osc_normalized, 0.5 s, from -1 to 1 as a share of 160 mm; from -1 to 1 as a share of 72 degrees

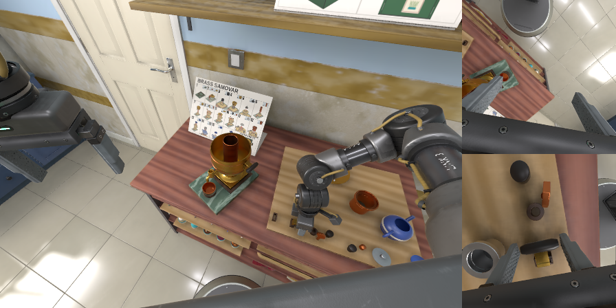R 331 -307 842, -7 -13 -99, -89 46 0, 63. L 325 207 1302, 0 0 -100, 0 100 0, 110. Camera 127 -10 1538, 64 -9 -77, -13 -99 0

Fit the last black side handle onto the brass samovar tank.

[0.001, 0.000, -0.002, 0.001, 0.000, -0.001, 0.21, 0.000, 0.000, 0.000, 0.000, 0.000, 0.000, -1.00]
